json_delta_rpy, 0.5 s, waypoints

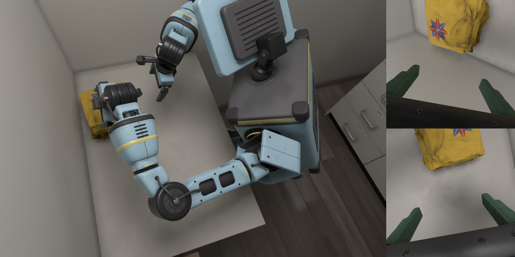R 490 30 248, 30 1 -95, 46 -88 14, 110. L 633 196 289, 54 -20 -82, -37 82 -44, 110. Base. Camera 297 585 1053, 2 -45 -89, -98 -21 8

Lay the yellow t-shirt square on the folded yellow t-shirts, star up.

{"right": {"position": {"x": -0.7, "y": -4.3, "z": 1.0}, "rotation": {"roll": -0.4, "pitch": 0.5, "yaw": 0.0}}, "left": {"position": {"x": -0.9, "y": -1.3, "z": 3.1}, "rotation": {"roll": -0.1, "pitch": 0.4, "yaw": -0.1}}, "base": {"forward": -0.1, "left": 0.2, "turn_left": 0.0}}
